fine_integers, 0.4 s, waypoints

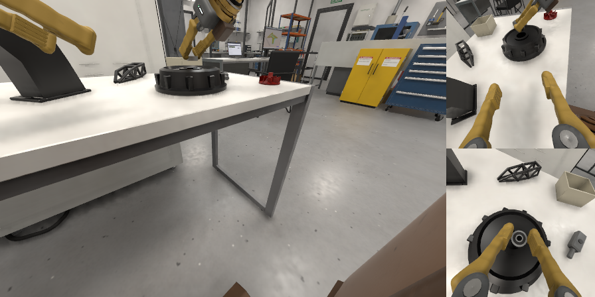R 568 -278 841, 76 19 -62, 25 -97 0, 28. L 473 -37 853, 40 -75 -53, -88 -47 0, 76. Camera 155 -56 838, 66 -52 -54, -62 -78 1
56751,-27789,84052,-27100,-3379,-13152,2773,47327,-3696,85277,20453,-12273,11355,7583

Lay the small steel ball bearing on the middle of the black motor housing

56799,-27790,83880,-27126,-3382,-13224,1923,47311,-3703,85259,20448,-12279,11346,7583
